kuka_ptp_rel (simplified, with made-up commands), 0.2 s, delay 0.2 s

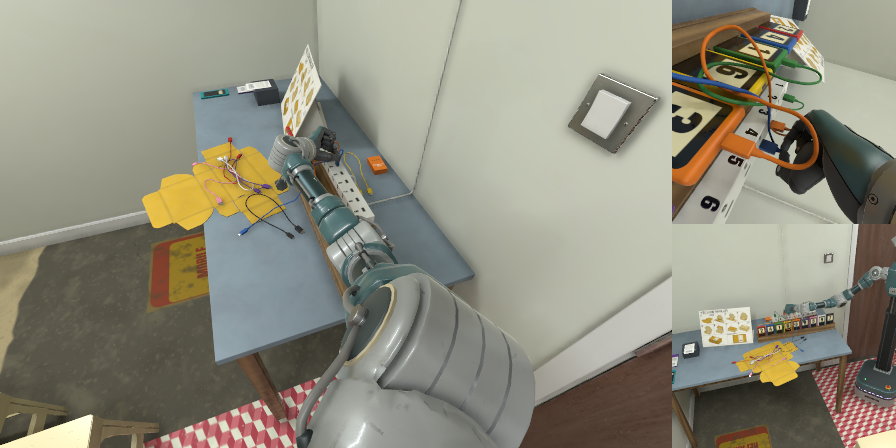R joints 26 41 16 58 -38 -69 0, 405 -766 997, -65 -61 -45, 68 -73 1, 0, tips 16 38 107, 19 51 108, 7 46 62, -10 43 56, -22 42 50. Torso joints 793. Base. Head -64 47. Camera 87 -78 1514, 29 -61 -73, -90 -43 0

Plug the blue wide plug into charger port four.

PTP_REL {A1 0.25, A2 0.04, A3 -0.15, A4 -0.86, A5 -0.14, A6 0.50, A7 0.39}
SET_thumb({thumb_x 1.0, thumb_y 1.9, thumb_z -2.0})
SET_index({index_x 1.1, index_y -1.9, index_z -2.0})
